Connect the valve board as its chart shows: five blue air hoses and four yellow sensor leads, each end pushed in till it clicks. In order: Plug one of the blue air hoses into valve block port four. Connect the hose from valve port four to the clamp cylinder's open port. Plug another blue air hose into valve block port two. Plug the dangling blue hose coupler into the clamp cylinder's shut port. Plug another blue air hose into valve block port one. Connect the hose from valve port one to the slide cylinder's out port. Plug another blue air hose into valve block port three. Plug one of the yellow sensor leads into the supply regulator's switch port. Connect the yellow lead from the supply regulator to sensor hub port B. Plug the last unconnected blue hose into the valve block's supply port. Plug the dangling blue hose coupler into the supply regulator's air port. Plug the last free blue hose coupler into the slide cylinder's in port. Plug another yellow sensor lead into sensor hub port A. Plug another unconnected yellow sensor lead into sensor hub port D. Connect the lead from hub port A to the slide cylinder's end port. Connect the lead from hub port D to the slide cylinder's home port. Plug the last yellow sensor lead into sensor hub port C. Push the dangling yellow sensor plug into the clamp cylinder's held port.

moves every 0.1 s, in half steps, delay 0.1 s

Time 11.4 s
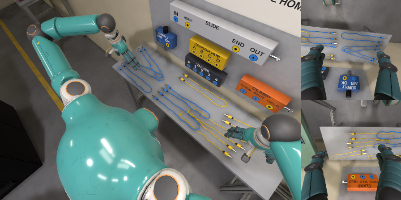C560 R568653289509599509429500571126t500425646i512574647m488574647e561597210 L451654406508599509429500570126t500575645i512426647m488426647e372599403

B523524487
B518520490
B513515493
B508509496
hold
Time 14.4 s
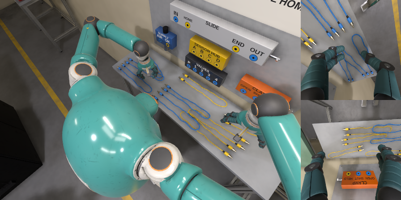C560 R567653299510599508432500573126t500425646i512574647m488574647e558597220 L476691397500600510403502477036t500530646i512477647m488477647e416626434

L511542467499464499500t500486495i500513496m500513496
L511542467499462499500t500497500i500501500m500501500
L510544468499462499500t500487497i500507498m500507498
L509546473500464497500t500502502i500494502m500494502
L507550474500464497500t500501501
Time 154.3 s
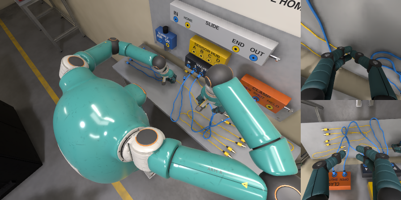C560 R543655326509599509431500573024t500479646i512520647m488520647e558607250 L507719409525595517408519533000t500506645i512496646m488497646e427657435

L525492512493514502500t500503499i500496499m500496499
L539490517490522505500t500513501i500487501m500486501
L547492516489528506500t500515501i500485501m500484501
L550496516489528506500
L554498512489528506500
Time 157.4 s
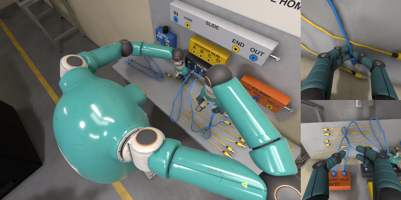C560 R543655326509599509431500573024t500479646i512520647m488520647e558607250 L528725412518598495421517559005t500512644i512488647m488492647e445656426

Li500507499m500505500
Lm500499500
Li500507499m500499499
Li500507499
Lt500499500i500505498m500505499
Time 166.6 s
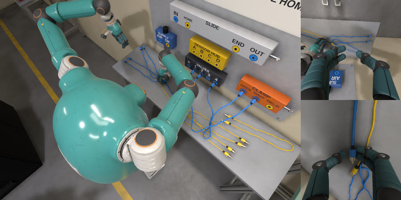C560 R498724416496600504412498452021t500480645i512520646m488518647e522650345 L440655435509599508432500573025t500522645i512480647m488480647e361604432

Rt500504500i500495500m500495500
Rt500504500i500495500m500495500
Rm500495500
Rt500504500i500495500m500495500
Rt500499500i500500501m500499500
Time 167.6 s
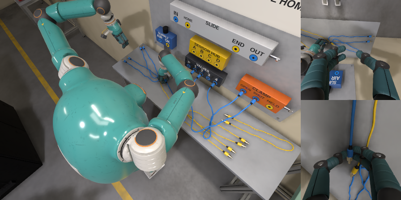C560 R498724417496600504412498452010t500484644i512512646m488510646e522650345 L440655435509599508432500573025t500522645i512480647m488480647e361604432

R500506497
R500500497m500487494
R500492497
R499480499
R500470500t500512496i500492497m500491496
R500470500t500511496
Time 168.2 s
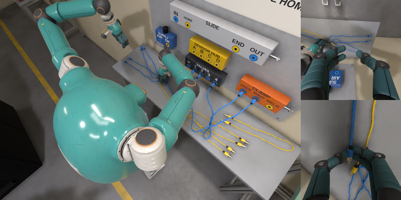C560 R498722416495600503412497452009t500484644i512512646m488510646e524649345 L441655436509599509432500573025t500522645i512480647m488480647e361603431

R500474500e509480502
R500482500
hold
hold
R500500500
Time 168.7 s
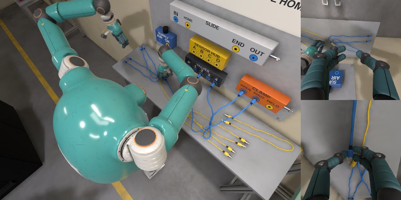C560 R498716416495600503412497452010t500484645i512512646m488510646e525646345 L441655436509599509432500573025t500522645i512480647m488480647e361603431

hold
R503490497
R507472493500502500500
R516450485500508500500
R527434476500516500500
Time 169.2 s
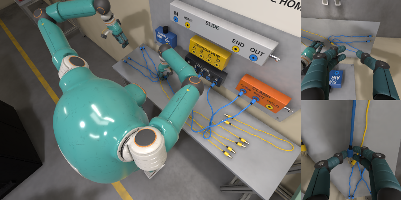C560 R500710414495600503411497454010t500484645i512512646m488510646e529643343 L440655436509599509432500573025t500522645i512480647m488480647e361603431

R534428469500522500500
R538428464500524500500t500513495
R541428461500526500500t500515493i500490496m500489495
R545432460500526500500t500517493i500489496m500488495e548460462
R546434458497526500500t500517492i500488495m500487494
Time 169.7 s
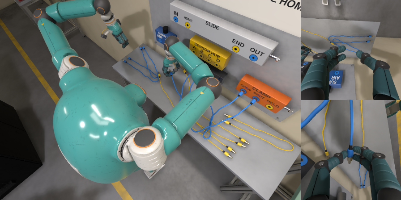C560 R510691405497600505403498475010t500484645i512512646m488510646e543633333 L441655436509599508432500573025t500522645i512480647m488480647e361603431

R548434457499526499500t500515494i500490496m500489495
R548438457500526500500t500512495i500491497m500491496
R549440455500526500500t500511496i500492497
R549440455499524499500
R552440455499526499500
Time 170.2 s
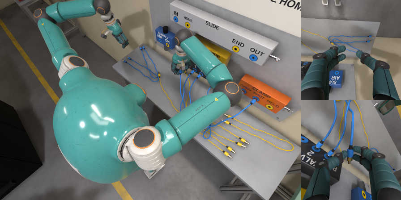C560 R523673392499600506400499499010t500484645i512513646m488510646e554624321 L441655436509599508432500573025t500522645i512480647m488480647e361604431

R552442455499526499500t500512495m500492497
R552442455499526501500
R552440455500526500500
R553442454499526499500e519462450
R552442452499524499500
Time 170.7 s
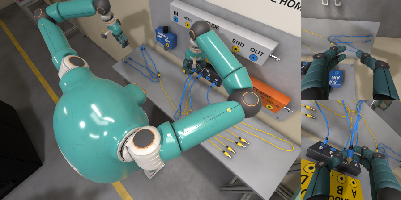C560 R537657379501600507403499524010t500484645i512513646m488510646e560616307 L441655436509599508432500573025t500522645i512480647m488480647e361604431

R552442455499524499500
R553440454499526499500
R553442454499526499500e506450449
R555442455499526499500e502446448
R553442456499526499500e499456453
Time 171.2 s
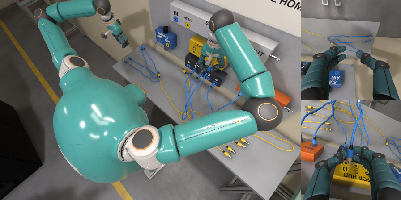C560 R551641367503600506412500547007t500486644i512511645m488510646e562604293 L441655436509599508432500573025t500522645i512480647m488480647e361604431

R553442456499526499500m500491497e495456455
R557444458500526500500t500505499i500495499m500494498e494460459
R561446463500522500500t500494505i500504503m500503503e491464468
R564456472499516499500t500495505i500502503m500501503e491466481
R556466483499508499500t500498504i500501503e493476493
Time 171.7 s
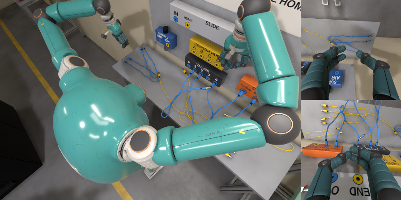C560 R567626356505600505423500564000t500491644i512507645m488505646e560594283 L441655436509599509432500573025t500522645i512480647m488480647e361604431

R529486494t500502501i500498501
Rt500505500i500497500m500499500
Rt500507497i500495498m500494498
R500500500500500500500t500513493i500490495m500489495
Rt500517490i500486493m500485493
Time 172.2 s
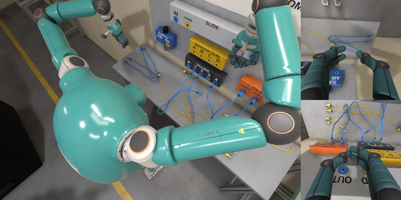C560 R571624355505600505424501565000t500495644i512504646m488503646e560593283 L440655436509599509432500573025t500522645i512480647m488480647e361604432

Rt500510495i500493497m500492496
Rt500502499i500499500m500498499
Rt500499501i500501501m500500501
Rt500499500m500499500
Rm500499500
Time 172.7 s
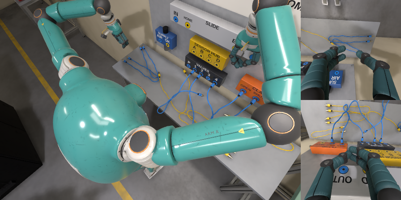C560 R571624355504600505424500565000t500495645i512503646m488503646e560593283 L441655436509599509432500573025t500522645i512480647m488480647e361604432

Rt500501499m500499499
Rm500499499
Rt500502500
hold
hold
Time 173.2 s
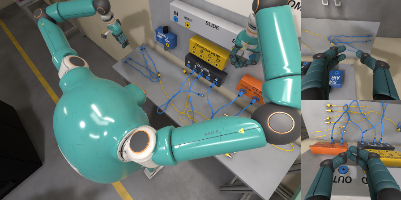C560 R571624355504600505424500565000t500495645i512504646m488503646e560593283 L441655436509599508432500573025t500522645i512480647m488480647e361604432

hold
hold
hold
hold
hold
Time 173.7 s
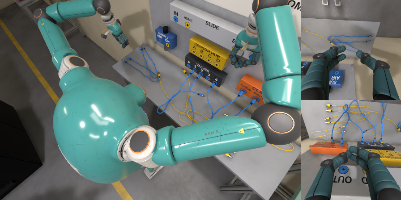C560 R571624355504600505424500565000t500495645i512504646m488503646e560593283 L441655436509599508432500573025t500522645i512480647m488480647e361604432

hold
hold
hold
hold
R486516503499504501500
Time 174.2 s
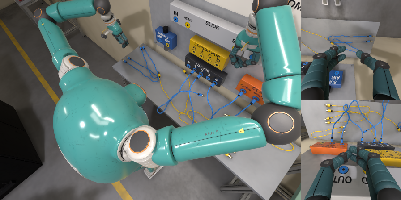C560 R571624355504600505424500565000t500495645i512504646m488503646e560593283 L441655436509599508432500573025t500522645i512480647m488480647e361604432

R471534508497508503500t500497500i500504500m500503500
R462546512497518506500t500490501i500511501m500511501
R459550512498528509500t500486501i500514501m500515501
R459552512498534511500t500488500i500512500m500513500
R460552515496536513500t500493500i500507500m500508500
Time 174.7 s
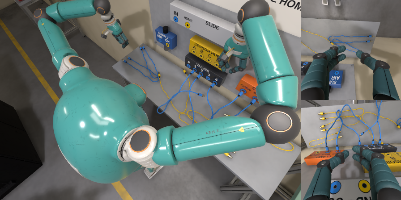C560 R561636358499600502438498579015t500483646i512516647m488515647e561597285 L441655436509599508432500573025t500522645i512480647m488480647e361604432

R462552514496534513500
R467554516499534513500e505516507
R471556514499534513500
R472558515499534513500
R477560517502534513500
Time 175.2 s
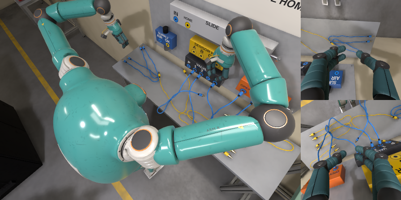C560 R553649362488599502464494593021t500480645i512518647m488519647e562601287 L441655436509599508432500573025t500522645i512480647m488480647e361604432

R481562518502534513500
R485560519502534513500
R485562519502534513500
R489562517505534513500
R489562517506534511500e504528493
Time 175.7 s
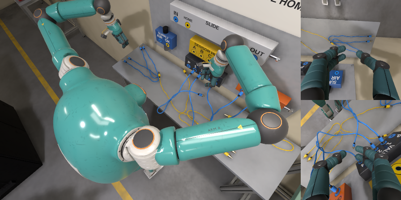C560 R548668368478597510500490599021t500480645i512518647m488519647e564612288 L441655436509599508432500573025t500522645i512480647m488480647e361603431

R491564516506534511500e502526491
R491566516506534511500
R492574515506530511500
R492578515506524508500
R494582513504514504500
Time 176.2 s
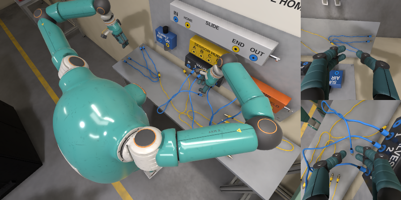C560 R545687373473594522529486595021t500480646i512518647m488519647e565622286 L441655436509599508432500573025t500522645i512480647m488480647e361604432

R495578512
R496564510e498528514
R497544506
R500522503
R501508501
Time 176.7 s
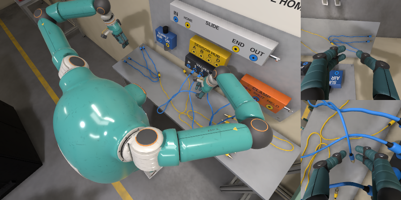C560 R544701375473593523531486594021t500480646i512518647m488519647e564629289 L441655436509599508432500573025t500522645i512480647m488480647e361604432

R500502500
hold
hold
hold
R504512498500494500500
R506524497500488500500
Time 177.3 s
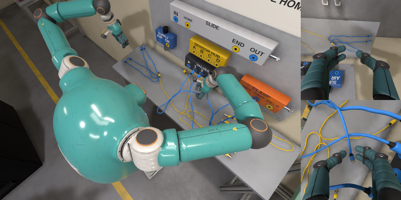C560 R545703375473593523530485594021t500480645i512518647m488519647e564630289 L440655436509599509432500573025t500522645i512480647m488480647e361604432

R500530500499490501500
R496526504
R496518504
R497510503
hold
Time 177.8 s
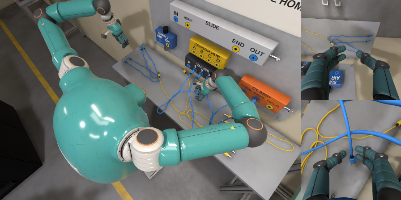C560 R544709375471593521525486596021t500480646i512518647m488519647e564633291 L441655436509599508432500573025t500522645i512480647m488480647e361604432

R499502499
Rt500504500i500496500m500496500
Rt500505500i500495500m500495500
Rt500505500i500495500m500495500
Rt500505500i500495500m500495500
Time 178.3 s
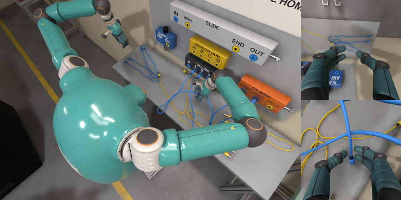C560 R544709375471593521525486596013t500484646i512515647m488515647e564634291 L441655436509599509432500573025t500522645i512480647m488480647e361604432

Rt500505500i500495500m500495500
Rt500505500i500495500m500495500
Rt500505500i500495500m500494500
Rt500500499i500495500m500499500
Rt500499500i500495500
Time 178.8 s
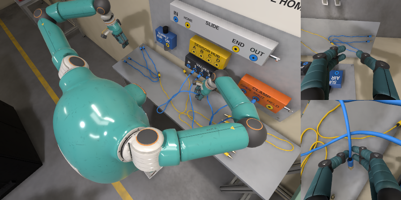C560 R544709375471593521525486596001t500491646i512508647m488509647e564634291 L441655436509599509432500573025t500522645i512480647m488480647e361604432

Ri500495500
Ri500494500
Rt500501499i500499499m500498499
Rt500506498i500497498m500494498
Rt500510496i500495497m500491497
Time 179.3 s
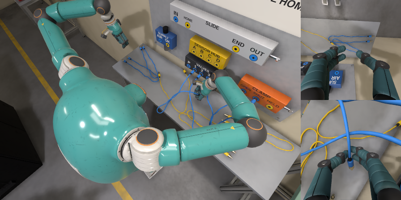C560 R544709375471593521526486596000t500490645i512502646m488509646e564634291 L441655436509599508432500573025t500522645i512480647m488480647e361604432

R500498500500500497500t500510496i500493497m500491497
R497490500500504494500
R494480500499510489500t500504498i500496498m500498499
R490474502498516485500t500505498i500496498m500497499
R486472501498518482500t500506498i500495498
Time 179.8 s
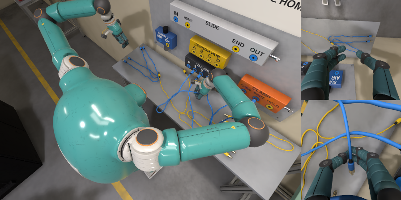C560 R544706375478595522529485594000t500494644i512501645m488503645e564631291 L441655436509599508432500573025t500522645i512480647m488480647e361604432

R483474501498518482500t500507497i500494497m500496498
R482476502498518482500
R482482502498516485500t500507497i500493497m500495498e497472521
R485484502499514486500m500496498e495476520
R490490502500508492500t500501499i500499499m500501500
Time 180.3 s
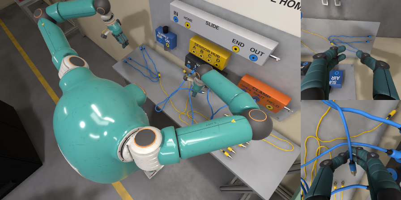C560 R539700376499598522543481588000t500495644i512501646m488503645e564622295 L441655436509599508432500573025t500522645i512480647m488480647e361604432

Rt500492500i500510500m500510501
Rt500485502i500518501m500516502
Rt500485502i500519501m500515502
Ri500513501m500510501
Ri500508500
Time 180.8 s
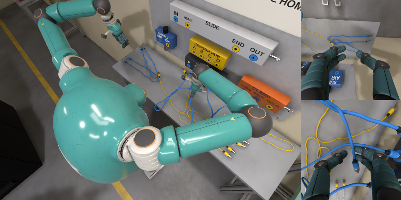C560 R539699376500598522543480588021t500480646i512518646m488518647e563622296 L441655436509599508432500573025t500522645i512480647m488480647e361604432

Ri500505501
hold
hold
hold
Ri500501500
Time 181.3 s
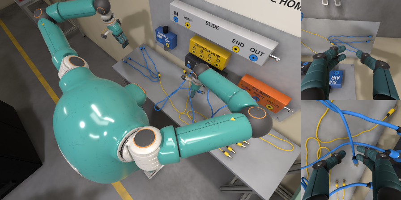C560 R539699376500598522543480588025t500479646i512522647m488520647e563622296 L441655436509599509432500573025t500522645i512480647m488480647e361604432

Ri500500499
Ri500499500
hold
hold
hold
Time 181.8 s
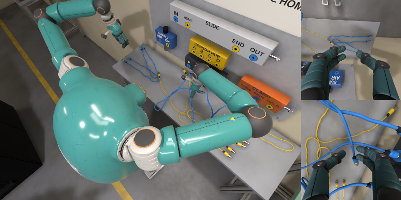C560 R539699376500598522543480588025t500479646i512521647m488520647e563622296 L441655436509599509432500573025t500522645i512480647m488480647e361604432

Ri500499500
hold
hold
Ri500499500
R507500498500494503500t500499500i500501500m500502500
R520500499498484509500
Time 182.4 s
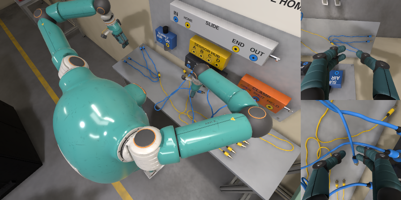C560 R539699376500598522543480588024t500479646i512521647m488520647e563622295 L441655436509599508432500573025t500522645i512480647m488480647e361604432

R530500500495476512500m500501500
R534500501495472514500
R530504500496472513500
R527512500496474513500
R520518502498480509500
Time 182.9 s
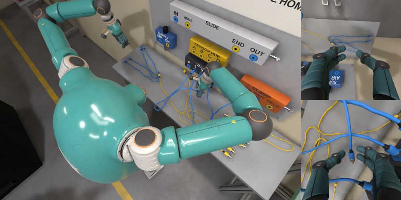C560 R545699376486597517526487596026t500478646i512522647m488521647e564624294 L441655436509599508432500573025t500522645i512480647m488480647e361604432

R511522502
R506518503
R503512500
hold
hold
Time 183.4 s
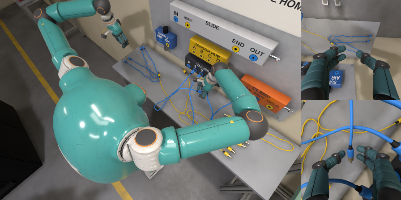C560 R549704376480597515518488598026t500478646i512522647m488521647e563628295 L441655436509599509432500573025t500522645i512480647m488480647e361604432

hold
R497498500
R496494502
hold
R497498500
Rt500505500i500495500m500495500
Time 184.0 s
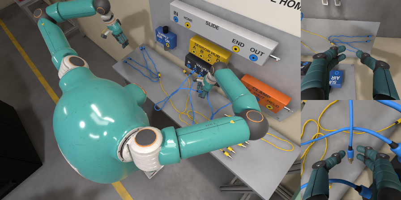C560 R548703376481597515518488598026t500478646i512522647m488521647e563628295 L441655436509599509432500573025t500522645i512480647m488480647e361604432

Ri500494500
Rt500505500m500495500
Rt500505500i500494500m500495500
Rt500505500i500494500m500495500
Rt500505500i500494500m500495500
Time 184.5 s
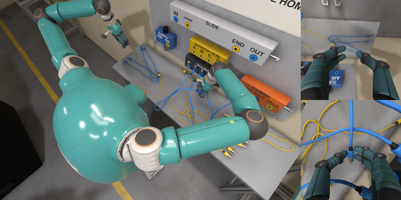C560 R548703376481597515518488598013t500485646i512514647m488515647e563628295 L441655436509599508432500573025t500522645i512480647m488480647e361604432

Rt500501500i500499500m500499500
Rt500510496i500492497m500492497
Rt500519490i500485493m500485493
Rt500526485i500480490m500480490
Rt500524487m500481491
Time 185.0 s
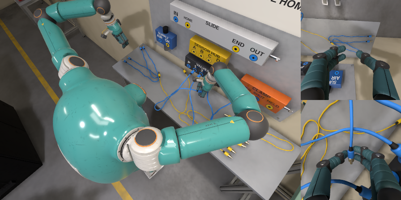C560 R548703376481597515518488598008t500487645i512512647m488513646e563628295 L441655436509599508432500573025t500522645i512480647m488480647e361604432

R500494500i500481491m500480491
R500488500
R500480500
R499476499
R499480499
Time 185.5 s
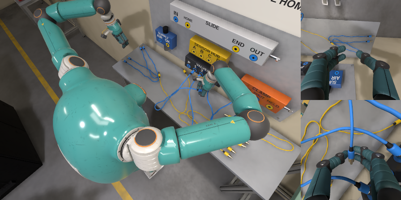C560 R548699376481597515518488598007t500488645i512512646m488513646e563626295 L441655436509599508432500573025t500522645i512480647m488480647e361604432

hold
R500498500
hold
hold
hold
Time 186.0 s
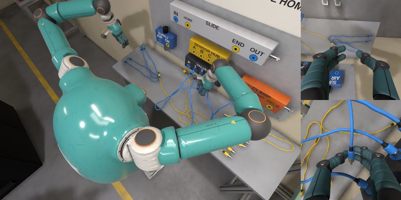C560 R548698376481597515518488598007t500488645i512512646m488513646e564625294 L441655436509599508432500573025t500522645i512480647m488480647e361604432

hold
R497478492
R495454485499498499500
R496432478497490497500e504454484
R496420475497480494500
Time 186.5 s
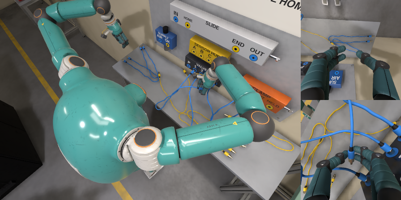C560 R547690373481597514514489598007t500488645i512512646m488513646e564620292 L441655436509599508432500573025t500522645i512480647m488480647e361604432

R502412474495472490500
R507410474495468487500
R512412475495466487500
R514414475495466487500
R517414475498466487500e491452486
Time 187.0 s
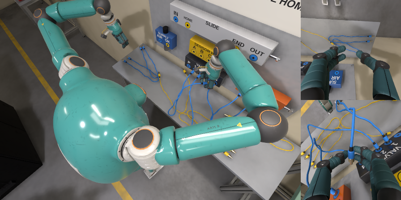C560 R548668366488599507488492599007t500488645i512512646m488513646e564609289 L441655436509599509432500573025t500522645i512480647m488480647e361603431

R522414476499466486500
R524414476499466486500
R529420475499466486500
R534420474501464487500
R538420473501464487500
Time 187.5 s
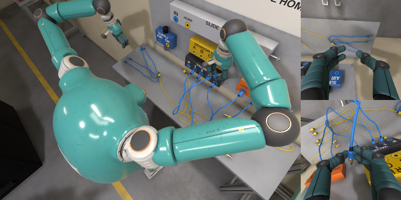C560 R555645359500600505456496590007t500488645i512512646m488513646e561598284 L441655436509599508432500573025t500522645i512480647m488480647e361604432

R544424472504466487500
R548430474504468487500
R554438482502474489500
R559448492501480493500e494484495
R548474506e496490507
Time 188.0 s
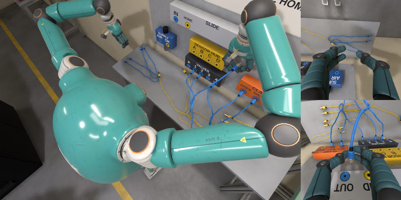C560 R570625353510599509431500572007t500488645i512512646m488513646e559592277 L440655436509599509432500573025t500522645i512480647m488480647e361604432

R533500517
R518506516
R507504507
R501500501501500499500
hold
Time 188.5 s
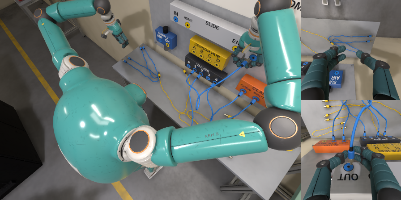C560 R574625355510599509430500571007t500488645i512512646m488513646e559592280 L441655436509599509432500573025t500522645i512480647m488480647e361604432

hold
hold
R508500497497498503500
R515500495496498504500
R514500499
